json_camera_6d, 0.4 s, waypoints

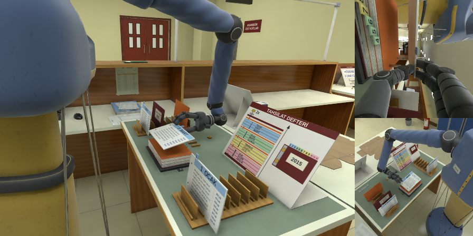R -1 33 1142, -92 10 -37, 2 -95 -30, 0, tips 0 -9 176, 15 11 178, -15 11 179. Base. Camera 1333, 3 -94 -33
{"arm": {"position": [-0.001, 0.033, 1.142], "rotation": [0.385, 0.287, -0.877, 0.019, -0.953, -0.303], "gripper": 0.000, "thumb": [0.000, -0.009, 0.176], "index": [0.015, 0.011, 0.178], "middle": [-0.015, 0.011, 0.179]}, "base": [0.000, 0.000, 0.000]}

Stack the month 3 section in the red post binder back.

{"arm": {"position": [-0.001, 0.046, 1.145], "rotation": [0.385, 0.282, -0.879, 0.016, -0.954, -0.300], "gripper": 0.000, "thumb": [0.000, 0.014, 0.163], "index": [0.015, -0.008, 0.169], "middle": [-0.015, -0.010, 0.168]}, "base": [0.000, 0.000, 0.000]}
